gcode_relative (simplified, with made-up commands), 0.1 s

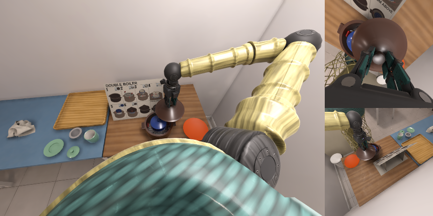R 464 -354 259, 0 -1 -100, -16 -99 0, 31. Head -35 54. Camera 110 -41 849, 48 -34 -81, -58 -82 0

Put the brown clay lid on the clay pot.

G91 G1 X0.0 Y21.9 Z-2.8 A0.1 B0.0 C0.0 S22.1
